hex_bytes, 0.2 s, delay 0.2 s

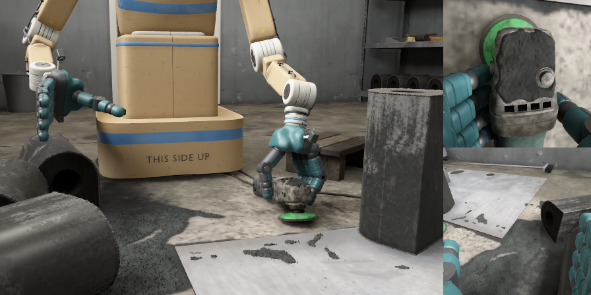R -340 141 1101, 61 29 -74, -77 2 -63, 156, tips 0 -96 181, 43 93 184, 14 93 184, -14 93 184, -43 93 184. L 176 353 1161, -13 96 -25, -93 -20 -29, 72, tips 0 54 180, 43 -44 184, 14 -44 184, -14 -44 184, -43 -44 184. Camera 408, 0 20 98, 100 -1 0

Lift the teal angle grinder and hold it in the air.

800800800800800800000800800800800800800800800800800800800800800800800800800800800800A3F8007A17EF8007F27FD8008907F28007F27FD8007F27FD
